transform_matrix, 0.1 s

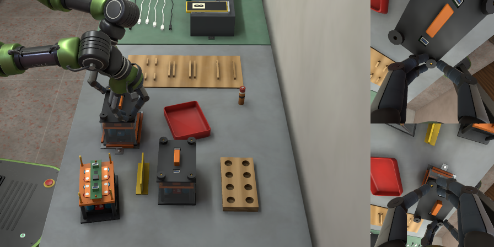R 649 -131 125, -1 -1 -100, -81 -59 1, 12, tips 0 -13 142, 12 16 146, -12 16 146. L 554 -26 118, 0 1 -100, -69 -72 -1, 15, tips 0 17 145, 12 -15 146, -12 -15 147. Base. Camera 983 -1060 1004, -14 71 -69, 98 19 0
right matrix: 0.593 -0.805 -0.006 0.649 -0.805 -0.593 -0.007 -0.131 0.002 0.009 -1.000 0.125; gripper: 0.012; thumb: 0.000 -0.013 0.142; index: 0.012 0.016 0.146; middle: -0.012 0.016 0.146
left matrix: 0.720 -0.694 0.002 0.554 -0.694 -0.720 0.005 -0.026 -0.002 -0.005 -1.000 0.118; gripper: 0.015; thumb: 0.000 0.017 0.145; index: 0.012 -0.015 0.146; middle: -0.012 -0.015 0.147
base: 0.000 0.000 0.000

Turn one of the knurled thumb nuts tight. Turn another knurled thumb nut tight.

right matrix: 0.948 -0.320 -0.006 0.649 -0.320 -0.948 -0.001 -0.130 -0.005 0.003 -1.000 0.122; gripper: 0.031; thumb: 0.000 -0.027 0.147; index: 0.012 0.021 0.147; middle: -0.012 0.022 0.147
left matrix: 0.989 -0.146 -0.003 0.554 -0.146 -0.989 0.006 -0.027 -0.004 -0.005 -1.000 0.119; gripper: 0.024; thumb: 0.000 0.022 0.145; index: 0.012 -0.021 0.147; middle: -0.012 -0.021 0.147
